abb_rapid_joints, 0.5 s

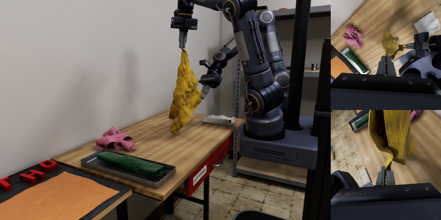R joints -23 20 7 121 27 23 -59, 371 57 994, 17 64 -75, 90 -41 -15, 2. L joints -32 17 -1 64 -21 103 -16, 439 133 1238, 12 1 -99, -65 -76 -8, 2. Torso joints 488. Base. Camera -107 1166 1219, 52 -82 -24, -85 -53 -3
T_ROB_R: MoveAbsJ [-22.7,19.9,7.3,121.2,27.1,22.6,-58.6], vmax, fine, tool0;
T_ROB_R: g_MoveTo 2.0;
T_ROB_L: MoveAbsJ [-31.8,17.4,-1.3,63.6,-21.2,102.8,-15.6], vmax, fine, tool0;
T_ROB_L: g_MoveTo 1.6;
Set_torso [488.1];
Set_base [0.0,0.0,0.0];

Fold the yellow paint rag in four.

T_ROB_R: MoveAbsJ [-29.4,16.2,0.0,116.7,15.5,34.4,-52.6], vmax, fine, tool0;
T_ROB_R: g_MoveTo 3.0;
T_ROB_L: MoveAbsJ [-32.2,16.0,-4.2,66.6,-19.5,101.9,2.3], vmax, fine, tool0;
T_ROB_L: g_MoveTo 2.5;
Set_base [0.0,-0.1,0.0];
